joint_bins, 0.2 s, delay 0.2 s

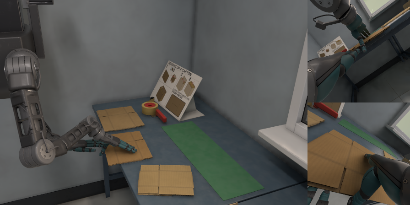R joints 1 36 -50 114 -17 -73 78, 398 -164 782, 7 -1 -100, 96 -28 7, 96, tips 21 -26 116, 25 146 94, 3 159 95, -16 151 89. L joints -15 4 -65 85 -80 -64 95, 271 -79 734, 45 0 -89, -89 -1 -45, 28, tips 56 -104 75, 27 -143 97, 4 -150 105, -17 -145 97. Torso joints 426. Base. Camera 178 -1431 1652, 29 86 -41, 95 -32 1

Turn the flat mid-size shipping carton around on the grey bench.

134 127 133 128 146 122 119 255 128 128 128 128 128 128 128 128 128 128 128 128 130 128 131 131 133 131 123 79 128 128 128 128 128 129 128 128 128 128 128 128 128 128 128 128
